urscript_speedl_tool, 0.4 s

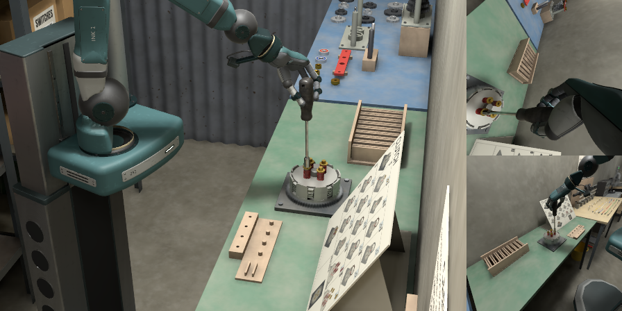R 157 765 1578, 38 83 -41, 73 0 69, 25, tips 14 25 125, 24 65 126, 7 66 126. Base. Camera 1041, -1 50 86, 100 2 0

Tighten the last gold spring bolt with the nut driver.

speedl(in_tool([-0.015, -0.005, 0.012, 0.02, -0.01, 0.05]), a=5)
rq_move(229)
set_thumb([0.000, 0.000, 0.000])
set_index([0.000, 0.000, 0.000])
set_middle([0.000, 0.000, 0.000])
set_base([0.000, 0.000, 0.000])
